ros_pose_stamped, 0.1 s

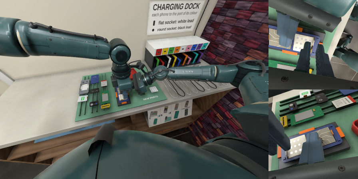R 431 -47 40, 12 89 -44, 99 -13 1, 0. L 378 -48 63, 0 -1 -100, -100 -4 0, 12. Base. Head -15 47. Camera 103 -20 394, 66 -18 -73, -26 -97 0
right_pose: {position: {x: 0.4312, y: -0.0469, z: 0.0401}, orientation: {x: -0.638, y: -0.561, z: -0.399, w: 0.345}}
right_gripper: {position: 0.0000}
left_pose: {position: {x: 0.3781, y: -0.0483, z: 0.0626}, orientation: {x: 0.720, y: -0.694, z: 0.003, w: 0.005}}
left_gripper: {position: 0.0118}
base: {forward: 0.0000, left: 0.0000, turn_left: 0.000}
head: {pan: -0.263, tilt: 0.828}

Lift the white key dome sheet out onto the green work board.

right_pose: {position: {x: 0.4285, y: -0.0483, z: 0.0196}, orientation: {x: -0.650, y: -0.566, z: -0.377, w: 0.340}}
left_pose: {position: {x: 0.3812, y: -0.0481, z: 0.0616}, orientation: {x: 0.720, y: -0.694, z: 0.002, w: 0.006}}
base: {forward: -0.0001, left: -0.0002, turn_left: 0.000}
